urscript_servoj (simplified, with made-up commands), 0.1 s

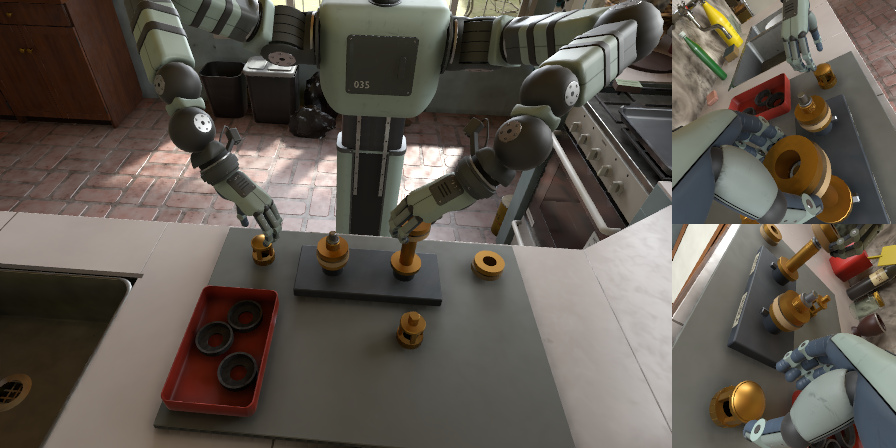R joints 140 47 24 112 16 -23 -87, 472 -204 94, 0 0 -100, 43 90 0, 52, tips 12 7 105, 18 72 105, 3 72 105, -11 72 102. L joints 117 35 65 91 37 -36 -74, 503 64 157, -25 -12 -96, -42 91 -1, 51, tips 12 -9 104, 18 -73 105, 3 -72 105, -10 -67 102. Torso joints 781. Base. Camera 994 -29 610, -73 -5 -69, -8 100 1
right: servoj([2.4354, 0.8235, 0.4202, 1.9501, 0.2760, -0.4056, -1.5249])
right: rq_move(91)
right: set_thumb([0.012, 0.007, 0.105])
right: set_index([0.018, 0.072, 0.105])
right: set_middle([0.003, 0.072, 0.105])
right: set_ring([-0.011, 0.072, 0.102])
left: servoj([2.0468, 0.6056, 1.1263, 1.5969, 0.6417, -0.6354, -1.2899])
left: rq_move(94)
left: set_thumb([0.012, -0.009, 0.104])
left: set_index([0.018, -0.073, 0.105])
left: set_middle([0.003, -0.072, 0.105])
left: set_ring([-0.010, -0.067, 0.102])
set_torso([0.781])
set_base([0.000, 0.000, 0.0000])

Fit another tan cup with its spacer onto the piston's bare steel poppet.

right: set_thumb([0.013, 0.007, 0.105])
right: set_ring([-0.011, 0.073, 0.102])
left: servoj([2.0373, 0.6071, 1.1212, 1.6011, 0.6333, -0.6251, -1.2930])
left: rq_move(142)
left: set_thumb([0.014, -0.025, 0.103])
left: set_index([0.017, -0.062, 0.104])
left: set_middle([0.003, -0.067, 0.105])
left: set_ring([-0.011, -0.066, 0.102])
